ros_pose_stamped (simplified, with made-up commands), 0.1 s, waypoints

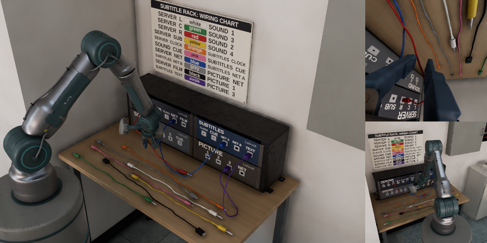R 564 -119 109, 38 36 -85, -60 79 6, 24. Base. Camera -738 -980 1170, 76 40 -52, 46 -89 -1
pose: {position: {x: 0.5636, y: -0.1192, z: 0.1085}, orientation: {x: -0.299, y: 0.914, z: 0.115, w: 0.247}}
gripper: {position: 0.0238}
base: {forward: 0.0000, left: 0.0000, turn_left: 0.000}

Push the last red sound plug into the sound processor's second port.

pose: {position: {x: 0.5603, y: -0.1261, z: 0.1150}, orientation: {x: -0.251, y: 0.927, z: 0.109, w: 0.256}}
base: {forward: 0.0001, left: -0.0001, turn_left: 0.001}
